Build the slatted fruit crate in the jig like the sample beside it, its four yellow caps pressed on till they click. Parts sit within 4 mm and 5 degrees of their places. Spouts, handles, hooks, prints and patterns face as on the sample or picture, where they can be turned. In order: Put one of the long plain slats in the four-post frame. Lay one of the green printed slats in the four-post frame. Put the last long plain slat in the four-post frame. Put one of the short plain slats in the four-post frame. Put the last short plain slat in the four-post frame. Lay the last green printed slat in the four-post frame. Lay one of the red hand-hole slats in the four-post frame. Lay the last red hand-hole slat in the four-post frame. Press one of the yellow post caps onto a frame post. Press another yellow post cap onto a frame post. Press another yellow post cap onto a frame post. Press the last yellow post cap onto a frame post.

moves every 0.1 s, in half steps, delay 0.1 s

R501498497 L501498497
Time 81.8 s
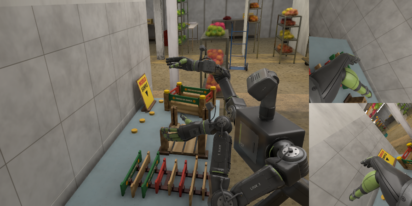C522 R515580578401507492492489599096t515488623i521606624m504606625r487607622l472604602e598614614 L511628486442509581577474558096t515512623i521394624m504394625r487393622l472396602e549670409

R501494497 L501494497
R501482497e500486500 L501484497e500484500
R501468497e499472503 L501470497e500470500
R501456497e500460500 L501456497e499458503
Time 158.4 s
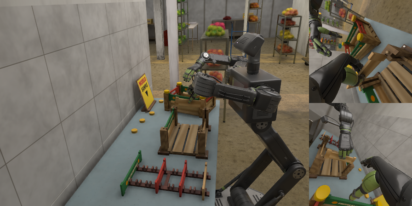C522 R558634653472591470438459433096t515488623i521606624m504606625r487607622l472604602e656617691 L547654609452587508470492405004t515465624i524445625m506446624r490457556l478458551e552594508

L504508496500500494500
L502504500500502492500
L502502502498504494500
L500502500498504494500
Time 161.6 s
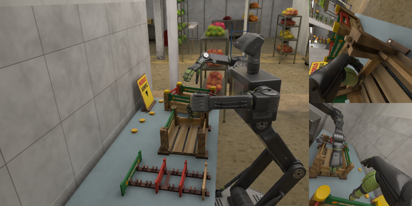C522 R558633653472591470438459433096t515488623i521606624m504606625r487607622l472604602e656617691 L547687609461592507468494405008t515467625i524443625m506445625r490457556l478458551e548615511

L504446498t500507500m500489501r500503504l501503504
L504420498500500498500t500503500r500502507l500501504e506442498
L502400498i500498500l500501502
L502392494500498500500r500500504l500500502
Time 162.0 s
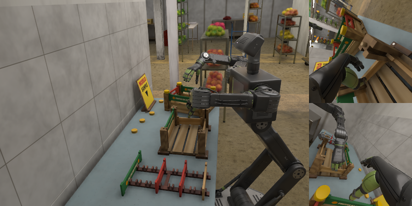C522 R557634653472591470438459433096t515488623i521606624m504606625r487607622l472604602e656617691 L547676609461592507468494405027t515475624i524433625m506433625r490460560l478460554e549608510

L500398482500496500500
L493420454500486500500r500500502l500500502
L483446426502474500500r500500502e521456434
L479472406502468500500l500500502
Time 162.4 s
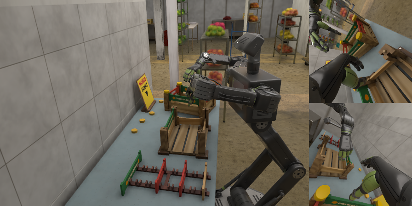C522 R558634653472591470438459433096t515488623i521606624m504606625r487607622l472604602e656617691 L546655604461592505474494404026t515474624i524433625m506432626r490460564l478460557e552596503

L479490398502466498500
L479498396502466498500
L479500396502466500500l501500501
L481500396500466500500e539498419
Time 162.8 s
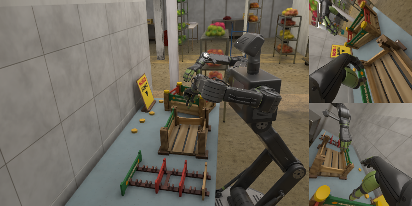C522 R558633653472591470438459433096t515488623i521606624m504606625r487607622l472604602e656617691 L541651582461592497499497400026t515474624i524433625m506432626r490460566l478460558e558592484

L483498394500464500500e547494421
L487498394502464500500l500501501
L489498394502464498500
L491500394500464498500
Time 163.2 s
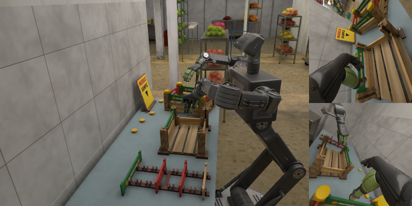C522 R558634653472591470438459433096t515488623i521606624m504606625r487607622l472604602e656617691 L537651558463592489525498403026t515474624i524433625m506432626r490460566l479461559e568593465

L495500394500466500500
L499498394500466500500e571514435
L502498392502464498500e577516441
L504498392502464498500e579524447
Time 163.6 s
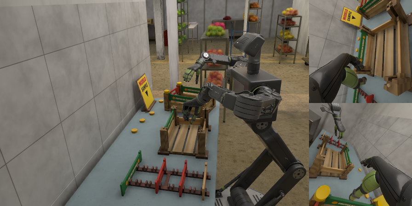C522 R558633653472591470438459433096t515488623i521606624m504606625r487607622l472604602e656617691 L536651534468593480550499414026t515474624i524433625m506432626r490460566l479461560e583597449

L507500394500464498500e581528449
L511500394500464500500e583532457
L511500394502464500500
L513500396502464498500
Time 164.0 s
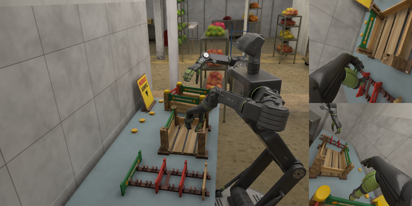C522 R558633653472591470438459433096t515488623i521606624m504606625r487607622l472604602e656617691 L538651510475593474572500431026t515474624i524433625m506432626r490460566l479461560e601603437

L515502396500464498500
L517512398500466498500
L517526402502466498500
L515546414502470500500
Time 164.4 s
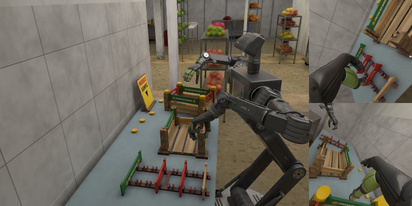C522 R558633653472591470438459433096t515488623i521606624m504606625r487607622l472604602e656617691 L542654484485594470590500456026t515474624i524433625m506432626r490460566l479461560e625615432

L511566428500474500500
L507580448500482500500
L504586468500488500500
L500578484
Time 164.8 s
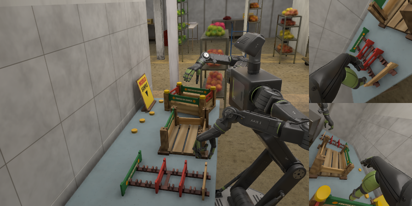C522 R558633652472591470438459433096t515488623i521606624m504606625r487607622l472604602e656617691 L545667471491594468596500471026t515474624i524433625m506432626r490460566l479461560e633620432

L498564494500498500500
L498544498
L500526500
L500514502
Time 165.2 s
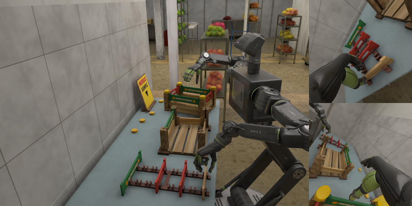C522 R558633652472591470438459433096t515488623i521606624m504606625r487607622l472604602e656617691 L546681468492594468597500474026t515474624i524433625m506432626r490460566l479461560e633620432

L498506500
hold
hold
hold
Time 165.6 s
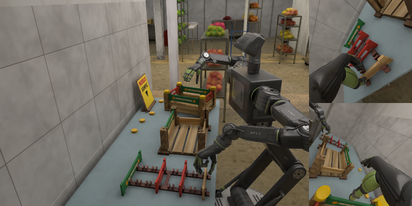C522 R558633652472591470438459433096t515488623i521606624m504606625r487607622l472604602e656617691 L546683468491594468596500474026t515474624i524433625m506432626r490460566l479461560e633620432

hold
hold
L498500502
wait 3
L496522500t500495500i500504500m500506500
